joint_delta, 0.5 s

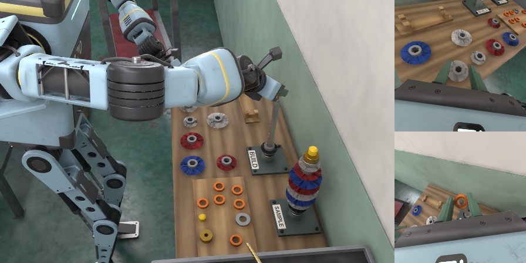R joints 115 32 -123 91 65 -18 -134, 628 -97 302, 62 49 -61, 62 -78 0, 32. L joints 31 62 -71 119 -4 -25 -124, 361 193 58, 60 -50 -62, -64 -77 0, 43. Torso joints 508. Base. Camera 412 -938 971, -1 71 -70, 100 -1 -2

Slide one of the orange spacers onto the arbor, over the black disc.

R361496557449337509566468 L500473497465492509499500
